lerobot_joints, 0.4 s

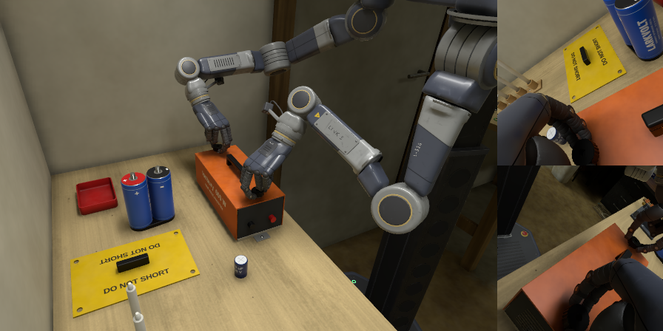R joints 32 62 -71 52 92 -99 -109, 500 -184 129, 0 0 -100, -60 80 0, 23, tips 15 28 124, 24 66 125, 6 66 125, -10 43 56, -22 42 51. L joints 18 22 -70 105 -16 -104 73, 422 61 129, 0 -1 -100, -89 -45 0, 23, tips 15 -27 124, 24 -66 125, 6 -65 125, -10 -43 56, -22 -41 51. Torso joints 688. Base. Camera 563 734 611, -15 -85 -51, -99 16 3
{"right_j1.pos": 31.7, "right_j2.pos": 62.5, "right_j3.pos": -70.8, "right_j4.pos": 51.6, "right_j5.pos": 91.6, "right_j6.pos": -99.4, "right_j7.pos": -109.0, "right_grip.pos": 24, "right_thumb_x.pos": 14.9, "right_thumb_y.pos": 28.0, "right_thumb_z.pos": 123.6, "right_index_x.pos": 24.0, "right_index_y.pos": 65.8, "right_index_z.pos": 124.8, "right_middle_x.pos": 6.0, "right_middle_y.pos": 66.4, "right_middle_z.pos": 124.6, "right_ring_x.pos": -9.9, "right_ring_y.pos": 42.9, "right_ring_z.pos": 56.0, "right_little_x.pos": -21.9, "right_little_y.pos": 41.8, "right_little_z.pos": 51.1, "left_j1.pos": 18.3, "left_j2.pos": 22.1, "left_j3.pos": -69.5, "left_j4.pos": 105.4, "left_j5.pos": -15.8, "left_j6.pos": -104.1, "left_j7.pos": 73.2, "left_grip.pos": 24, "left_thumb_x.pos": 15.4, "left_thumb_y.pos": -27.1, "left_thumb_z.pos": 124.1, "left_index_x.pos": 24.3, "left_index_y.pos": -65.8, "left_index_z.pos": 125.2, "left_middle_x.pos": 6.1, "left_middle_y.pos": -65.2, "left_middle_z.pos": 124.9, "left_ring_x.pos": -9.7, "left_ring_y.pos": -42.6, "left_ring_z.pos": 56.1, "left_little_x.pos": -22.0, "left_little_y.pos": -41.5, "left_little_z.pos": 50.9, "t1.pos": 688.2, "forward.pos": 0.0, "left.pos": 0.0, "turn_left.pos": 0.0}

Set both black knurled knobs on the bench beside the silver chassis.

{"right_j1.pos": 25.4, "right_j2.pos": 65.3, "right_j3.pos": -72.2, "right_j4.pos": 44.8, "right_j5.pos": 90.7, "right_j6.pos": -105.5, "right_j7.pos": -123.0, "right_grip.pos": 9, "right_thumb_x.pos": 17.4, "right_thumb_y.pos": 53.7, "right_thumb_z.pos": 114.6, "right_index_x.pos": 22.2, "right_index_y.pos": 54.5, "right_index_z.pos": 121.6, "right_middle_x.pos": 5.5, "right_middle_y.pos": 53.6, "right_middle_z.pos": 119.6, "right_ring_x.pos": -10.0, "right_ring_y.pos": 43.1, "right_ring_z.pos": 55.8, "right_little_x.pos": -21.6, "right_little_y.pos": 41.9, "right_little_z.pos": 51.2, "left_j1.pos": 6.1, "left_j2.pos": 26.2, "left_j3.pos": -61.4, "left_j4.pos": 98.8, "left_j5.pos": -15.8, "left_j6.pos": -114.5, "left_j7.pos": 88.2, "left_grip.pos": 9, "left_thumb_x.pos": 17.0, "left_thumb_y.pos": -46.1, "left_thumb_z.pos": 118.2, "left_index_x.pos": 22.4, "left_index_y.pos": -56.6, "left_index_z.pos": 122.2, "left_middle_x.pos": 6.1, "left_middle_y.pos": -56.3, "left_middle_z.pos": 120.9, "left_ring_x.pos": -9.8, "left_ring_y.pos": -42.8, "left_ring_z.pos": 56.0, "left_little_x.pos": -21.4, "left_little_y.pos": -40.8, "left_little_z.pos": 51.1, "t1.pos": 688.1, "forward.pos": -0.1, "left.pos": -0.1, "turn_left.pos": 0.0}
